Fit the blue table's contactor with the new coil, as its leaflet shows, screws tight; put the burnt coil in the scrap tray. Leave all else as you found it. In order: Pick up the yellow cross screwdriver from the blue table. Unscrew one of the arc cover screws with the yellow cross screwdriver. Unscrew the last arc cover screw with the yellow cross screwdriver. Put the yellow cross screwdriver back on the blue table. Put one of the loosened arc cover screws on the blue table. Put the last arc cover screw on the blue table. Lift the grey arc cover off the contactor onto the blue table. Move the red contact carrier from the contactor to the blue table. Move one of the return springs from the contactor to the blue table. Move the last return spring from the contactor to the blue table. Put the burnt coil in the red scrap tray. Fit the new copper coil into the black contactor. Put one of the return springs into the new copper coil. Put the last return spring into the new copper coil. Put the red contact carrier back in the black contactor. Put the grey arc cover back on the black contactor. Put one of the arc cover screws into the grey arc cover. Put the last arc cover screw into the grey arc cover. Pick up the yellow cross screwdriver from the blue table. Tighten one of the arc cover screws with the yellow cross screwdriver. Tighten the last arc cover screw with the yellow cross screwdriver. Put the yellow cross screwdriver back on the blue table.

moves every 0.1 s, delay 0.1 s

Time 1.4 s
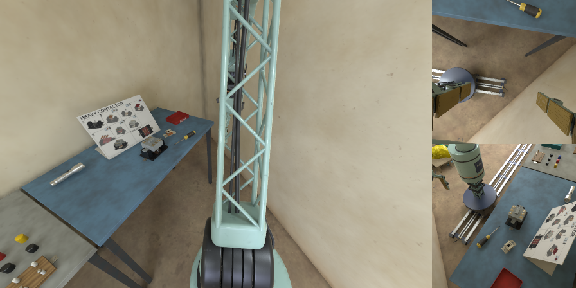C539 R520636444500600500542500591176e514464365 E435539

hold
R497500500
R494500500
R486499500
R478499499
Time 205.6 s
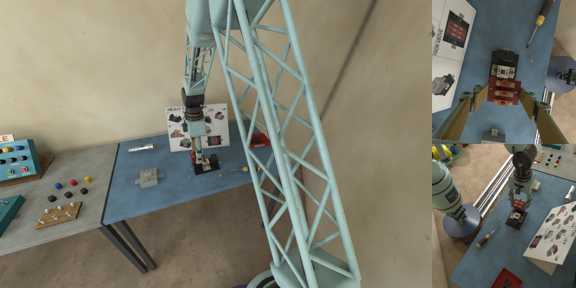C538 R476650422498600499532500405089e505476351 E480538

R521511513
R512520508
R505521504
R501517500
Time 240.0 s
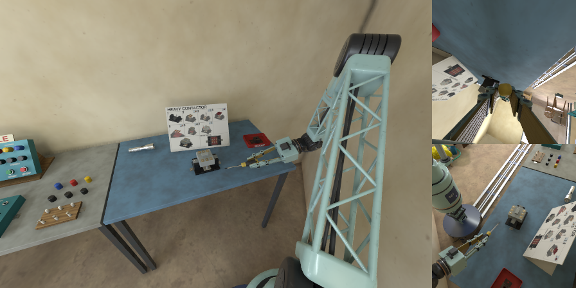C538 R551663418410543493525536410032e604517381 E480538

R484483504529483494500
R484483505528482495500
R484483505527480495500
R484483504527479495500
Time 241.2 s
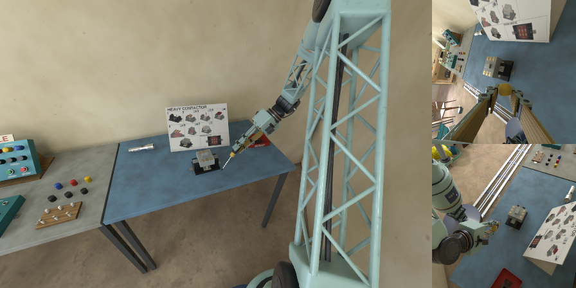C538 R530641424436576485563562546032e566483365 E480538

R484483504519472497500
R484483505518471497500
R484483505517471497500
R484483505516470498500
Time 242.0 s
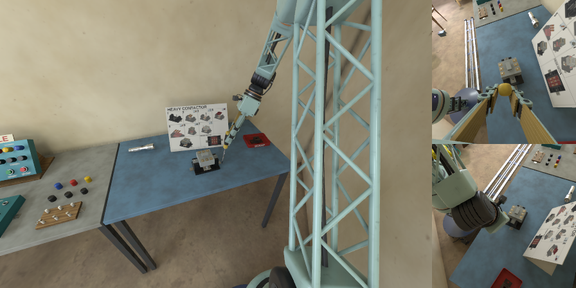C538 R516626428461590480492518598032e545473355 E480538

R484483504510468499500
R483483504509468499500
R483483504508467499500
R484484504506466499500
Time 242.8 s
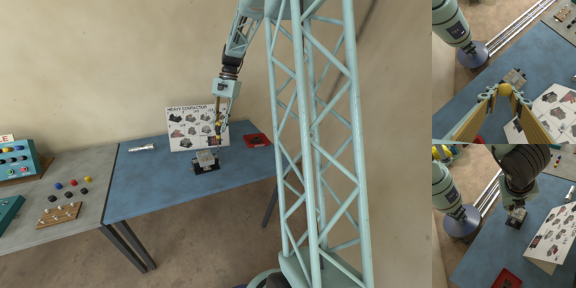C538 R502612432487596475411500546032e527472352 E480538

R492510502501482500500
R494517501500488500500
R497518501
R499514501501498501500
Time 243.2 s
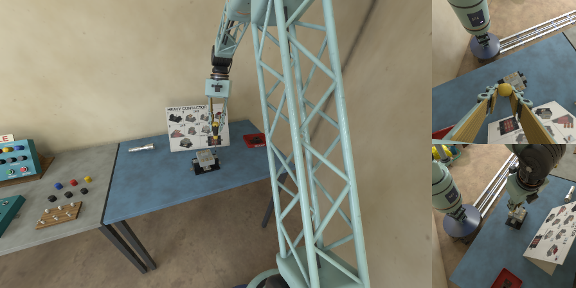C538 R499616433494596473403500523032e523476356 E480538

R500508500
hold
hold
hold
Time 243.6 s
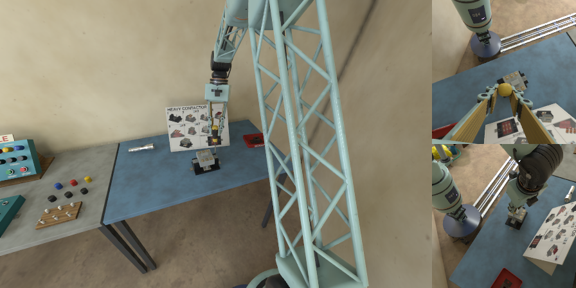C538 R498620433493596474403499522032e523476357 E480538

R501501500
R501502500
R500503501
R500503501500500499500
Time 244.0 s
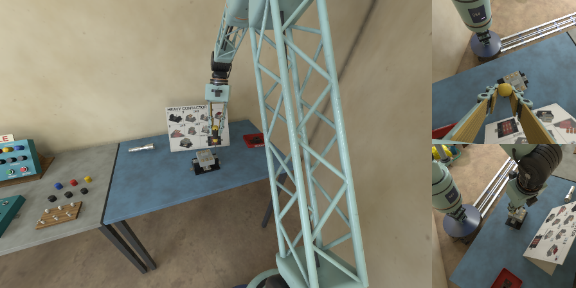C538 R499620433493596474403499522032e523476357 E480538

R500503500
R500503499500501500500
R502503499500507500500
R503503499500515500500
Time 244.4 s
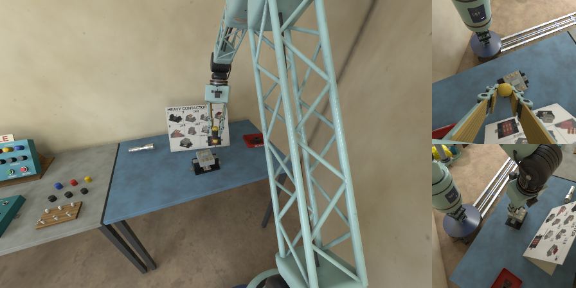C538 R499621433493596474403499524032e524476357 E480538

R503503498500525499500
R503503496500534498500
R503503495500543499500
R503503495499549499500
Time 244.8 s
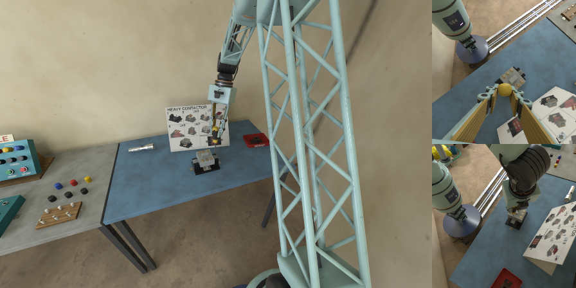C538 R500621432482596481422498563032e530471351 E480538

R502503495498549499500
R500503496497547498500
R499503496496545498500
R498503496496542499500
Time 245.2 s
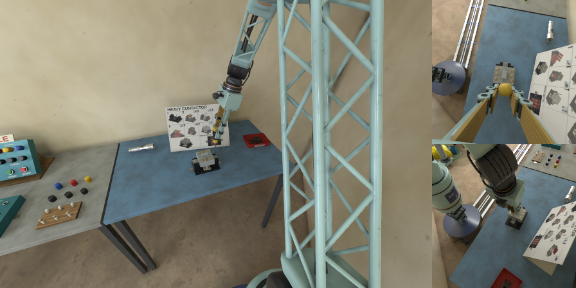C538 R501621431473596499486497599032e533464340 E480538

R498503496497539500500
R498503497497536500500
R497503498496533500500
R497503498497531501500
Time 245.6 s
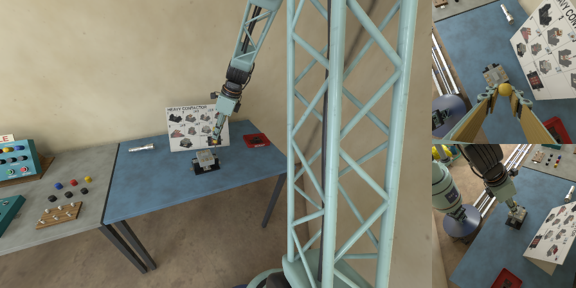C538 R500621429477596514544497590032e531459331 E480538

R498503498498529502500
R498503498498527502500
R498503499498525502500
R497503499498523502500
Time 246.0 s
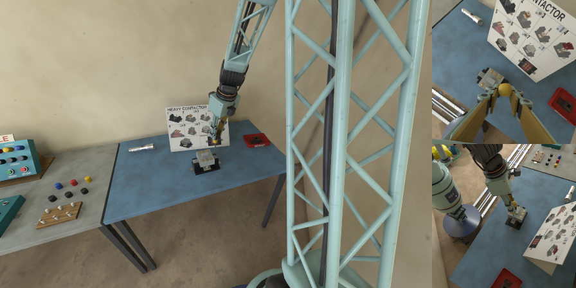C538 R499621429485596522579498562032e528457326 E480538

R498503499499522502500
R498502499499521502500
R497502499499521502500
R497502500499522501500
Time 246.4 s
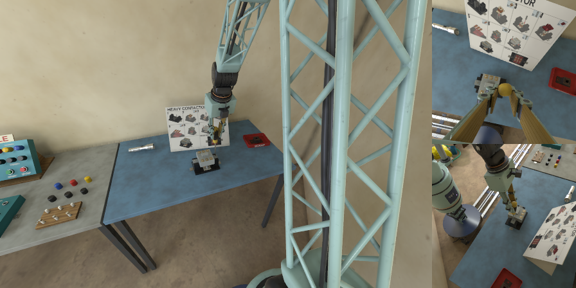C538 R499621428493596527595498532032e525457325 E480538

R497502500499522501500
R497502499500522502500
R497502500499522502500
R497502501499523501500
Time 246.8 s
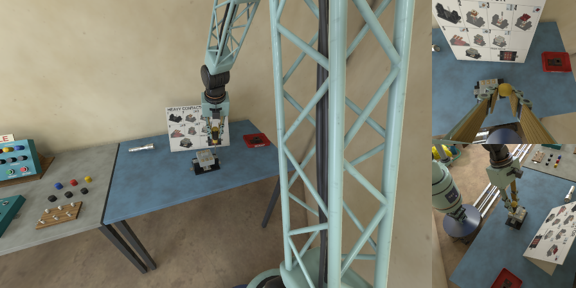C538 R498621428502596527600499497032e520457325 E480538

R497502501500525501500
R497502501500526502500
R497502502500527502500
R497502503500530502500
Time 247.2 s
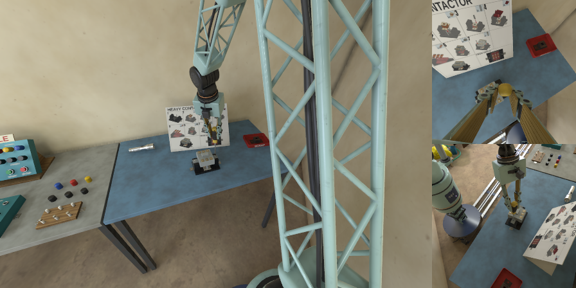C538 R496621429513596524591498459032e515460329 E480538

R498502502501533502500
R498502503502536502500
R499502504502539502500
R499502505502541502500
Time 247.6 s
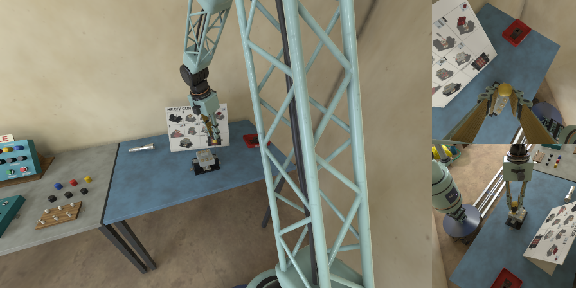C538 R495621430524596512551498414032e510465336 E480538

R500502506502544501500
R501502506502546500500
R503502505502548500500
R504502504503549500500
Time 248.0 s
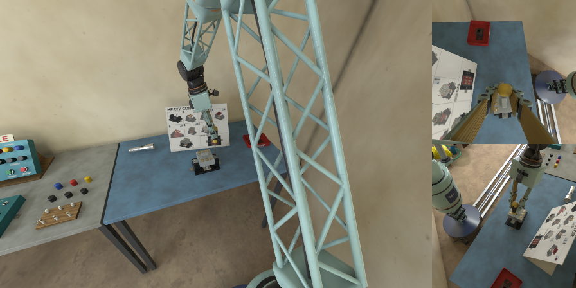C538 R495621432527596495491497400032e508473348 E480538

R503502502503544499500
R502502501502537499500
R501502500502527499500
R501502500502518499500
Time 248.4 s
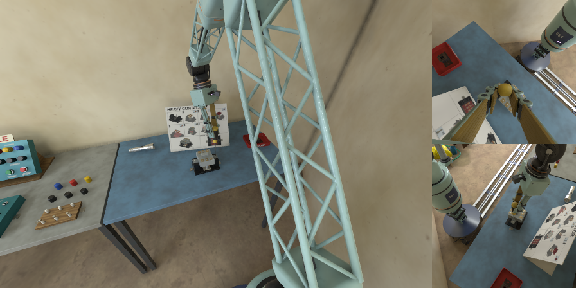C538 R496621433519596481434498425032e511477354 E480538

R500502500501509499500
hold
hold
R500502499501498500500
